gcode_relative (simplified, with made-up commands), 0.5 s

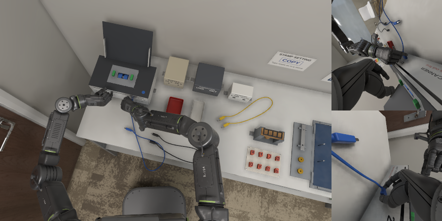R 626 79 43, 63 -12 -77, 21 98 2, 5, tips 13 27 104, 18 52 106, 5 38 53, -8 36 47, -18 35 43. L 646 169 147, 81 -48 -32, 53 85 6, 10, tips 12 -23 105, 13 -56 105, 6 -37 62, -8 -33 56, -18 -33 50. Base. Camera 217 -74 1159, 31 -2 -95, -4 -100 1

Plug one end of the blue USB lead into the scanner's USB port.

T1 G91 G1 X-0.4 Y0.1 Z0.3 A0.0 B0.0 C0.0 S14.4
T1 M100 (thumb) -0.6 -10.2 1.2
T1 M100 (index) -1.7 10.7 0.5
T1 M100 (middle) 0.0 -1.0 5.0
T1 M100 (ring) 0.1 -1.2 4.3
T1 M100 (little) -0.7 -0.2 2.4
T2 G91 G1 X-0.3 Y0.1 Z0.2 A0.0 B0.0 C0.0 S10.6
